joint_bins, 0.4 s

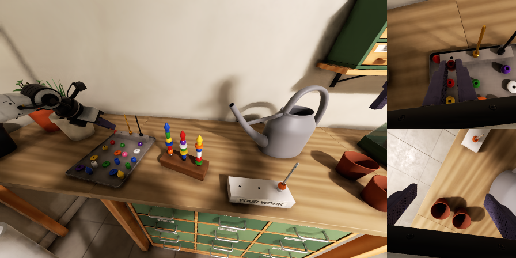R joints 155 54 -125 84 -58 115 -85, 392 -387 327, 0 0 -100, 94 34 0, 128. L joints 104 71 -102 88 -94 53 13, 618 451 105, 61 -6 -79, -10 -100 0, 16. Torso joints 306. Base. Head 6 35. Camera 158 9 442, 81 9 -57, 10 -99 0

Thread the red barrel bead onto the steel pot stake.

128 128 128 128 128 128 128 255 157 123 127 159 137 153 136 0 128 128 128 128 128 128
